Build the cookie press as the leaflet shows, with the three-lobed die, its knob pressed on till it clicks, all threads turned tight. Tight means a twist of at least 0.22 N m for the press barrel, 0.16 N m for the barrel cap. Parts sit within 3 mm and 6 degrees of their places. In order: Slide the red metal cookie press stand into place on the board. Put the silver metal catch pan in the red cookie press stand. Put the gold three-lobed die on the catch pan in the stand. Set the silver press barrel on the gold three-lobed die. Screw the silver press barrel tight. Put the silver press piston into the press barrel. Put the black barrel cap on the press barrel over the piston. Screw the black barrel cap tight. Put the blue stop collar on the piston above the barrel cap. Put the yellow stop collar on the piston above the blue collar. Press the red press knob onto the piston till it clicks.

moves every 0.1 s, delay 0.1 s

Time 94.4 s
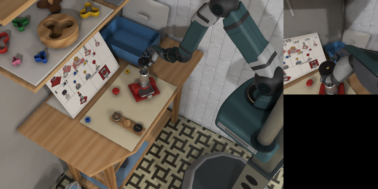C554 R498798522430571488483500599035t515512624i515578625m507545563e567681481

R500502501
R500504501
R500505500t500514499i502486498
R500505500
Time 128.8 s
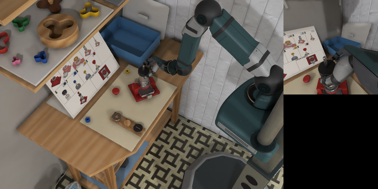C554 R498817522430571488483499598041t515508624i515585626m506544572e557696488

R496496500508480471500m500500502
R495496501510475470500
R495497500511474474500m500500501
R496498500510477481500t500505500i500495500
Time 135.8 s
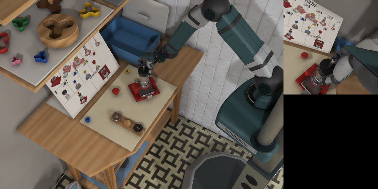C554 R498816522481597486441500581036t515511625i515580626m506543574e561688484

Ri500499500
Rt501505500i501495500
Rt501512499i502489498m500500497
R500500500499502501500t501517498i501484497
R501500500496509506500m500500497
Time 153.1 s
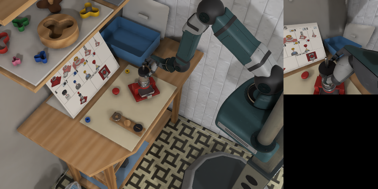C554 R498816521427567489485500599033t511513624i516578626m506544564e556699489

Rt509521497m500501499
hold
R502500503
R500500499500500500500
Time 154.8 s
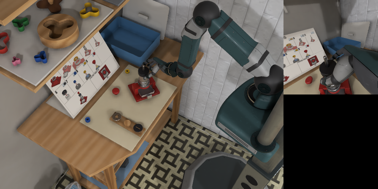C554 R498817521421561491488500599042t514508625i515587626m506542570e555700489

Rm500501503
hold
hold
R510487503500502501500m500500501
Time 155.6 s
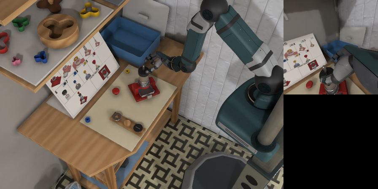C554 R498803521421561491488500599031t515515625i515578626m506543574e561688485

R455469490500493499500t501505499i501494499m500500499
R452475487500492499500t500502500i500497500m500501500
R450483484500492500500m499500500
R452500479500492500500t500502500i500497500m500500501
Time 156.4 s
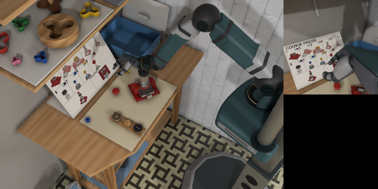C554 R461804504427563474466500594019t515523624i516569625m507544574e549696474

R473543475500494500500t500497501
R473544475501494500500
R474543475501494499500
R474542475500494499500
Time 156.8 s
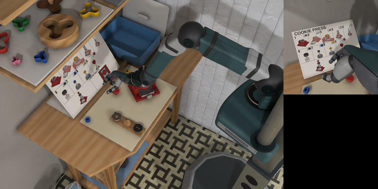C554 R449822493430564468458500591024t515520625i515574625m506544574e539714471

R474542475500495500500
R476540477500495500500
R478537479501495500500
R482531483501496500500
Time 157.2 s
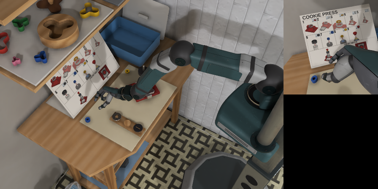C554 R437841481434565462450499587024t515520625i515574625m506544574e534733466

R487523488500497500500
R493513493
hold
hold
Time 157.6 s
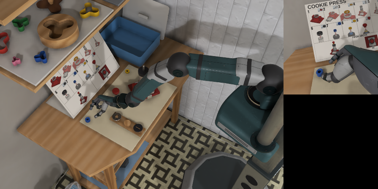C554 R434846479434565461448500586024t515520625i515574625m506544574e533741464

hold
hold
hold
R490508494500499500500
R481516488500498500500
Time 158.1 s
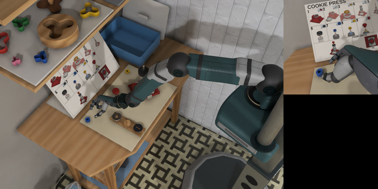C554 R432847478435564460448500585024t515520625i515574625m506544574e533744464

R482518487500498500500
R486514490500498500500
R493508495
R498502499
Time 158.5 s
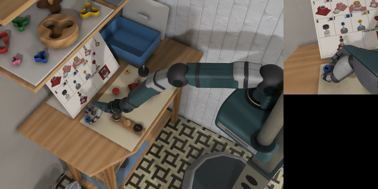C554 R426853474436565458445500584024t515520625i515574625m506544574e533754461

hold
Rt500507500i500496501
hold
Ri500495500
Rt500505500i500493500
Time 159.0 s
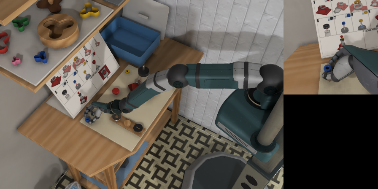C554 R426853474436564458445500584016t515526625i516570626m506544574e533754461

Rt500505500i500493500
Rt500505500i500494500
Rt500501499i500497499
Rt500505498i500494498m500500499
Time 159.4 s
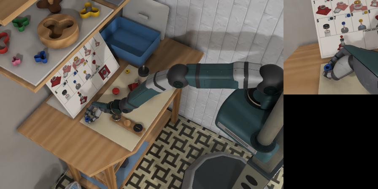C554 R426853474436564458445500584011t515528625i515566626m506544574e533754461

Rt500509497i501490497m500500497
Rt501510497
Rm500500497
Rt501509498m500500497
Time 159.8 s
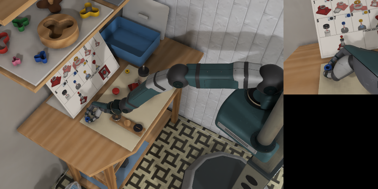C554 R426853474436564458445500584010t515529624i515565625m507544570e533754461

Rm500500497
Rm500500497
hold
R501498500m500500497
R505486503
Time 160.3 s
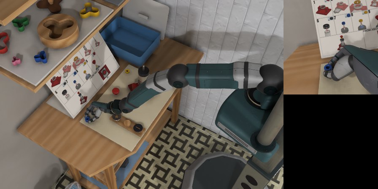C554 R427852474436564458446500584010t515529624i515565625m507544566e533754461

R511473508500502500500
R522467515500503500500m500500497
R532467520500504500500
R537467523500505499500
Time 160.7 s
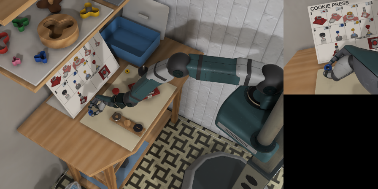C554 R435840480434564461449499586010t515529624i515565625m507544564e533735465

R537467524500505499500
R537467523500505500500
R537467523500506500500
R537468524500506500500
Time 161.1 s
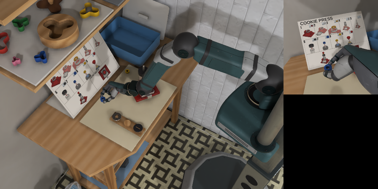C554 R451825490431564467456500590010t515529624i515565625m507544563e539715471

R536468524500506500500
R536468523500506499500
R537469524500507499500
R539471525500507500500
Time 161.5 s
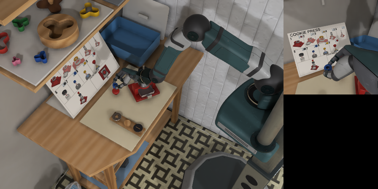C554 R467811501428565474465500594010t515529624i515565625m507544563e548699475

R540474526500508500500
R541478528500508500500
R541482528500509500500
R539487526500508500500
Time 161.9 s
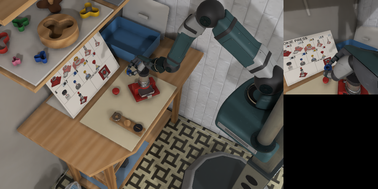C554 R485801513425564483477499597010t515529624i515565625m507544563e558687479

R534491523500508500500
R528494519500506500500
R521496514500505499500
R511498508
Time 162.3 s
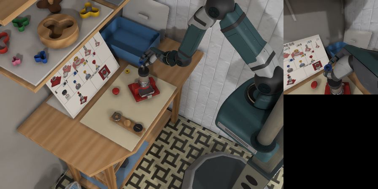C554 R498798521424565490487500599010t515529624i515565625m507544563e565683482

R504500503500501500500
hold
hold
R500506499
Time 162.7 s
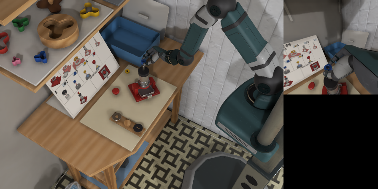C554 R498798522424565490487500599010t515529624i515565625m507544563e565683483

R500513497
R500516497
R500516499
R501516500500500500500
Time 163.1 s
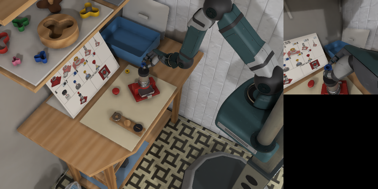C554 R498805521424564490487500599010t515529624i515565625m507544563e562688485

R501516500
R500514500
R500512500
R500508500
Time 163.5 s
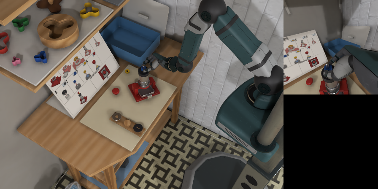C554 R499811521424565490487500599010t515529624i515565625m507544563e559693487

Rt500507498i501493498m500501500
Rt500502500i500498500
Rt500499500i500501500m500499500
Rt500497500i500503500m500499500
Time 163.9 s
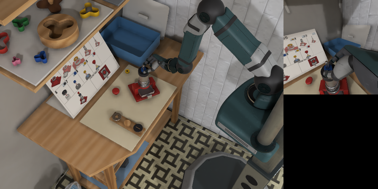C554 R498812521424564490487500599012t515528624i515566626m507544563e558694487

Rt500495500i500505500
Rt500489500i500511500m500500505
Rt500492500i500508500m500500507
Rm500501507
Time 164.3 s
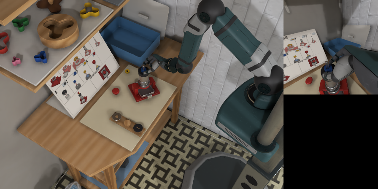C554 R498812521424564490487500599025t515520624i515575626m507543567e558694487

Rm500500506
Rm499500505
hold
hold
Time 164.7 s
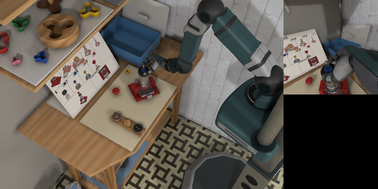C554 R498812521424564490487500599027t515518624i515576626m506543574e558694487

Ri500499500
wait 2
R510487501500501500500
R518474504500502499500i500498500
R515467509502501495500t501505500i501494499m500500499
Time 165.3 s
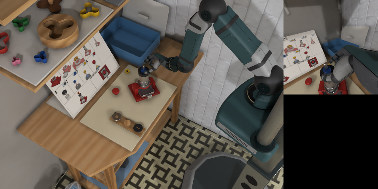C554 R503804522425566492489500599026t515518624i515575626m506543574e562688486

R506468514503497490500t501500500i500498500m501500500
R492482523505492482500t500501500
R481500531506488477500i499502500m500500501
R476519534505488480500
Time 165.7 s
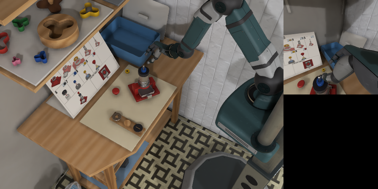C554 R499800533447584489475497597024t515520624i515573625m506543574e569680484

R475533531503491485500
R476541526502493490500
R477545523502495494500
R478547523502496495500
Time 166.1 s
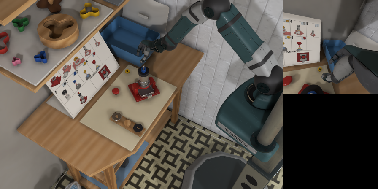C554 R489819544461591487465499594024t515520624i515574625m506543574e560696492

R479547522501496495500
R480544520501497496500
R482539518501497497500
R485533515501497498500
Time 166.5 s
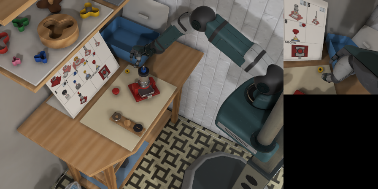C554 R482835551467593486460500592024t515520624i515574625m506543574e554717498

R488526512501498498500
R494515506
R499505502
hold
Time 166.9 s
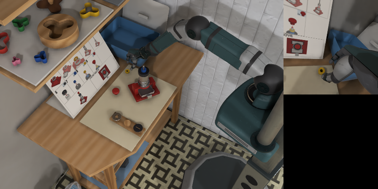C554 R478842554469594486459500591024t515520624i515574625m506543574e552726500

hold
R495513500500499500500
R490525500
R491527499500499500500
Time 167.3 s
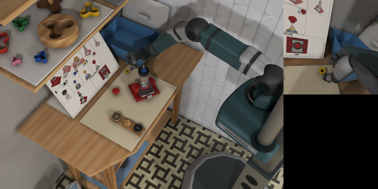C554 R476847554470594485458501591024t515520624i515574625m506543574e551732500

R494520498
R497510498
R499503500
hold
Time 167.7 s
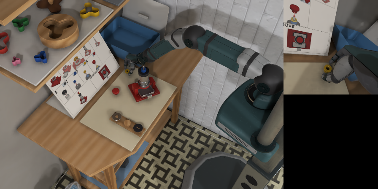C554 R474853554470594485457500590024t515520624i515574625m506543574e551738499

Rt500505500i500495500
hold
Ri500495500
Rt500504500i500495500
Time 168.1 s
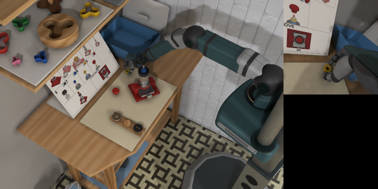C554 R474853554470594485457500590018t515524624i515570625m506543574e551738499

Rt500504500i500495500
Rt500504500i500495500
Rt500504500i500495500
Rt500501500i500499500
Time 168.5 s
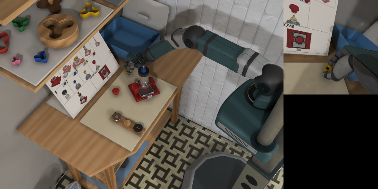C554 R474853554469594485457500590013t515527625i515565626m506543574e551738499

Rt500504499i501495499m500500499
Rt500508498i501491497m500500497
Rt500509497
Rt501510498i501490498m500500497
